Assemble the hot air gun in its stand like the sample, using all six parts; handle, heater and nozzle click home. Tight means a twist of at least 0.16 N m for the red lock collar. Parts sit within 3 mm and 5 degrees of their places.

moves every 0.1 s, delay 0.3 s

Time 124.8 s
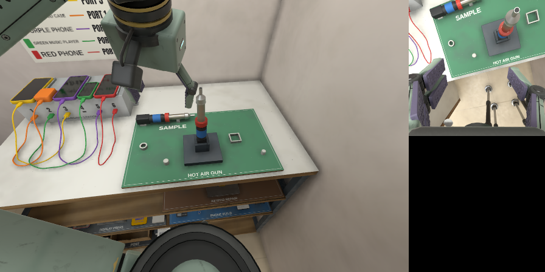C549 R480551317492594532598514483090e418538257

done
